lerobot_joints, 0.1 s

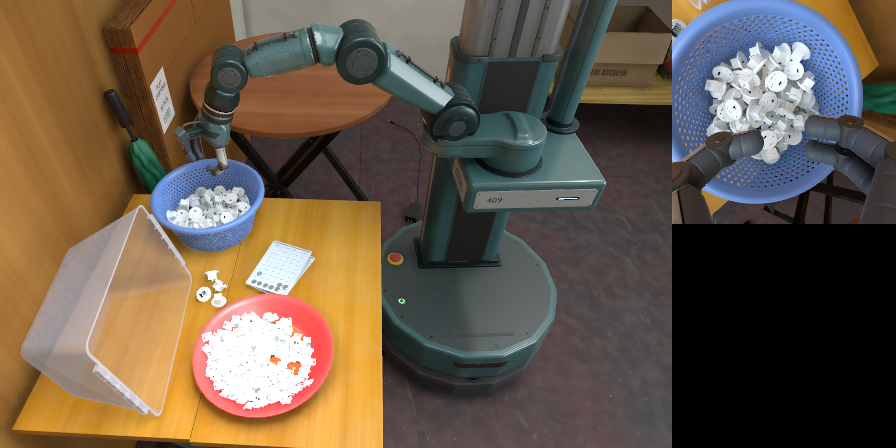R joints 92 -8 45 58 -1 55 44, 100 -646 189, 2 -39 -92, -62 -73 29, 25, tips 0 -20 108, 10 19 109, -10 19 109. Torso joints 413. Camera 924 -391 826, -71 2 -70, 3 100 -1
{"j1.pos": 92.1, "j2.pos": -7.6, "j3.pos": 44.7, "j4.pos": 57.6, "j5.pos": -1.0, "j6.pos": 54.8, "j7.pos": 44.1, "grip.pos": 23, "thumb_x.pos": 0.0, "thumb_y.pos": -19.9, "thumb_z.pos": 107.9, "index_x.pos": 9.7, "index_y.pos": 19.0, "index_z.pos": 109.0, "middle_x.pos": -9.7, "middle_y.pos": 19.1, "middle_z.pos": 109.4, "t1.pos": 413.2}

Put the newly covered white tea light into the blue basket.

{"j1.pos": 91.9, "j2.pos": -7.5, "j3.pos": 44.6, "j4.pos": 57.2, "j5.pos": -1.0, "j6.pos": 55.3, "j7.pos": 44.1, "grip.pos": 23, "thumb_x.pos": 0.0, "thumb_y.pos": -20.5, "thumb_z.pos": 107.4, "index_x.pos": 9.7, "index_y.pos": 19.1, "index_z.pos": 108.9, "middle_x.pos": -9.7, "middle_y.pos": 19.3, "middle_z.pos": 109.5, "t1.pos": 413.2}
